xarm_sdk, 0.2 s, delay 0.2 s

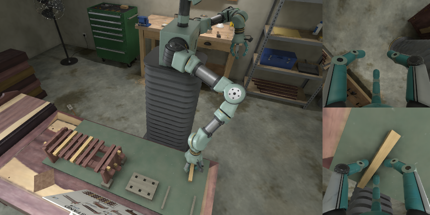R 282 -484 35, 0 0 -100, -99 -11 0, 43, tips 0 -30 147, 25 14 147, -26 15 147. L 386 239 424, 26 -5 -97, -14 -99 2, 59, tips 0 37 146, 33 -19 147, -33 -19 147. Base. Camera 293 -1054 969, -25 70 -67, 93 36 3
right.set_servo_cartesian([282.4, -484.0, 35.1, 179.8, 0.2, -83.8])
right.set_gripper_position(255)
right.move_thumb(0.0, -29.5, 147.0)
right.move_index(25.1, 14.2, 146.5)
right.move_middle(-25.7, 14.7, 146.9)
left.set_servo_cartesian([385.9, 239.4, 424.3, 179.0, -15.1, -7.8])
left.set_gripper_position(354)
left.move_thumb(0.0, 37.3, 146.2)
left.move_index(32.8, -18.8, 146.7)
left.move_middle(-32.8, -18.8, 146.7)
base.move(0.0, 0.0, 0.0)

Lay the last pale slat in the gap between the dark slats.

right.set_servo_cartesian([282.5, -484.0, 34.7, 179.9, 0.1, -83.9])
right.set_gripper_position(111)
right.move_thumb(0.0, -15.9, 147.0)
right.move_index(14.8, 8.0, 146.5)
right.move_middle(-14.4, 8.5, 146.9)
left.set_servo_cartesian([386.0, 239.4, 424.2, 179.1, -15.1, -7.8])
left.set_gripper_position(357)
left.move_thumb(0.0, 37.5, 146.3)
left.move_index(32.9, -18.8, 146.8)
left.move_middle(-32.9, -18.8, 146.8)
base.move(0.1, 0.1, 0.0)
